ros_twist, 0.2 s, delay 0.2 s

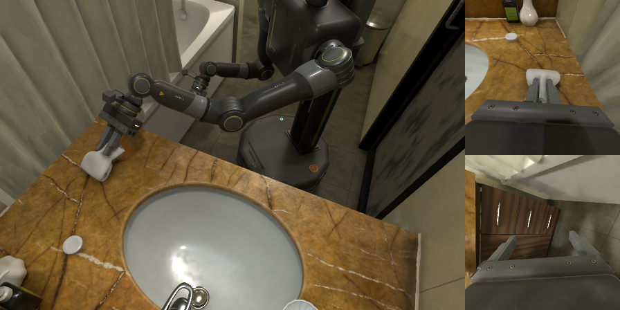R 493 -150 569, 67 47 -57, -19 -63 -75, 110. L 811 203 860, 69 43 -57, 53 -85 0, 16. Camera 679 778 1527, -25 -53 -81, -93 37 4

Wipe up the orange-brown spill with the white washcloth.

right_twist: {linear: {x: 0.000, y: 0.000, z: 0.000}, angular: {x: 0.00, y: 0.00, z: 0.00}}
right_gripper: {position: 0.110}
left_twist: {linear: {x: 0.019, y: -0.062, z: -0.049}, angular: {x: 0.00, y: -0.01, z: -0.03}}
left_gripper: {position: 0.011}
